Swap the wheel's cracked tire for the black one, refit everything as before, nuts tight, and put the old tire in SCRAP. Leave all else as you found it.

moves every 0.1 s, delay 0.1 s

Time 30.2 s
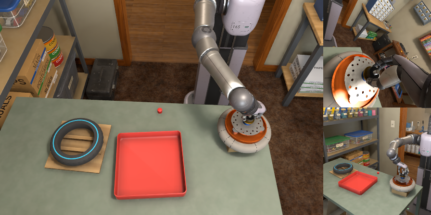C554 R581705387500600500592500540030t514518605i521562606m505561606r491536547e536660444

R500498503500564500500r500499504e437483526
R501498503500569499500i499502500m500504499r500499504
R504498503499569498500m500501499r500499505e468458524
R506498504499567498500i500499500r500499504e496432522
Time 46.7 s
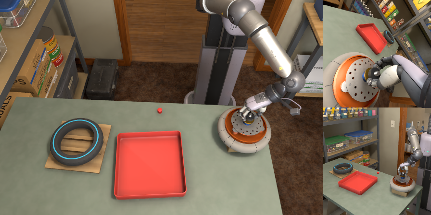C554 R581704387501600500400501497030t513518605i520561605m505562605r491534555e568638451

R499498502500445500500t501510498i499497500m500496499r500500498
R499498502500431500500t501517495i499494498m500493498
R500498503500425500500t499519494i499493498m500493498r500500498
R499498503500423500500t499519494r500500498
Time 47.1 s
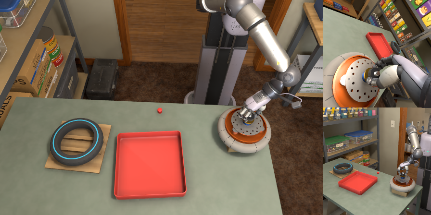C554 R581704387500600500409500458027t515519605i520559605m505560605r491534554e563629454

R499498503500422500500t498518495m500493498r500500498e447473516
R498498503500422500500r500500498
R498498502499426500500r500500498
R498498502499432500500t497518495r500500498e430515499
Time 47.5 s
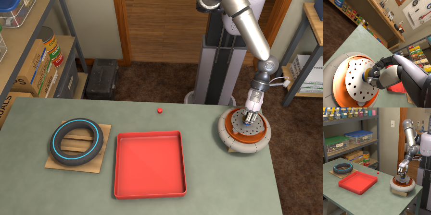C554 R581704387500600501469501405026t515520604i520558605m505560605r491534551e548619459

R498499501499437500500
R498499500499441500500t497517495i499493499r500501498
R497498499498443499500
R497498499498442499500
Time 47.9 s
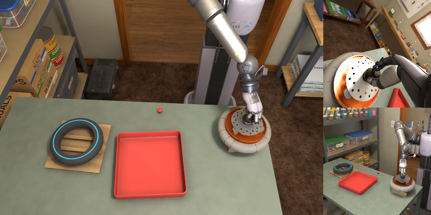C554 R581704388499600501539502408026t514521604i520559605m505561605r491534549e527626458

R497498498499440499500m500491497r500501498
R497498497499437499500
R497498497499432499500
R498499497499429498500e533546474
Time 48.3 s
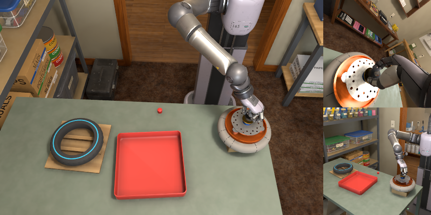C554 R581704388498600501586502448026t514521604i520559605m505561605r491536547e515645454

R499499498500430498500
R500499498500434498500t497516495m500492498
R501499499500448498500t498507498i499496499m500496499
R501499499500466498500t500499500i500499500m500499500
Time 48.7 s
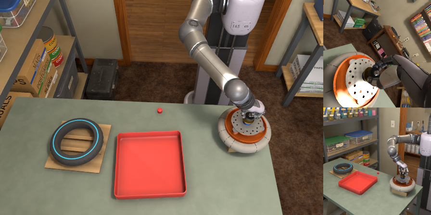C554 R580704387499600500598501520027t514521604i520560605m505561605r491536547e528657446

R501499499500492499500t500498500i500501500m500501500
R500499500500519500500t500497500i500503500m500503500
R499499501500540500500t499497500i500504500m500504500
R499499502500556500500t499497500i500503500e434485523
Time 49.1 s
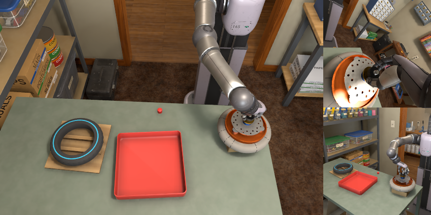C554 R580704387500600500592500539031t515518604i521562605m505562605r491536547e536659444

R500498503500566499500m500501500
R502498503499569499500
R503497504499569498500t500499500m500499500
R504498504499565498500
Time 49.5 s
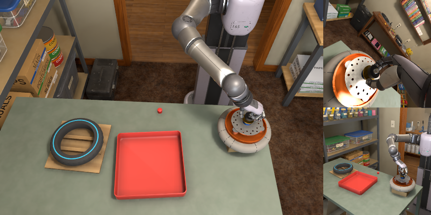C554 R580704386498600500597502476037t514516604i521565605m505565605r491536547e517652451

R504499503499561497500t500498500r500499503
R504499502500558498500t499498500i499500500m500501500r500499504
R502499502500557498500r500499504
R500498501500557499500r500499505e577443516
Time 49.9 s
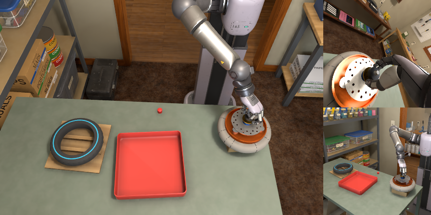C554 R581704387499600500560501420038t514514604i520565605m505564605r491535549e521632457

R498498500499561499500r500499504
R498498499499567500500r500499504
R499498498498573500500r500500502e573494505
R500498499498576500500
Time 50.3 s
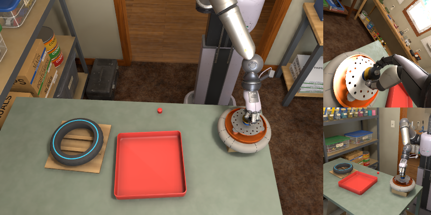C554 R581704388500600501500501400039t513514604i520565605m505565605r491534554e545617462

R502499500499577500500e551523489
R502500501499576500500t499501500i500499500e535537479
R503500502500576500500t499505500i500495500m500495500e523549472
R502500502500576500500t500505500i500495500e519560469
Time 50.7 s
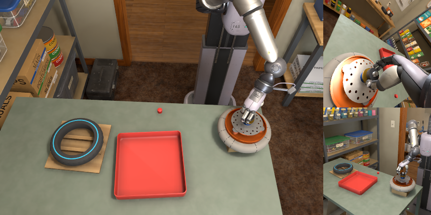C554 R580703387500600500426500433039t513514604i520565605m505565605r491534555e563622459

R501500503501563500500t500504500i500495500m500495500
R500500503501542500500t500499500i500496500m500495500
R500499503501522500500t500504499i500498499m500498499
Rt501512497i500495498m500495498r500500498
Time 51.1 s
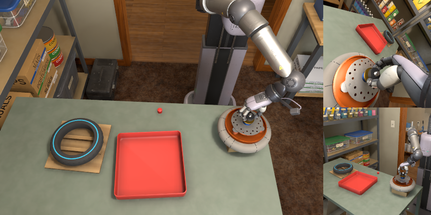C554 R581704387500600500400500497030t512517604i520559606m505561605r491534555e568638451

Rt502519495i499492498m500492497
Rm500491497r500500497
Rt501517496i499490498m499490497
Rr500500498
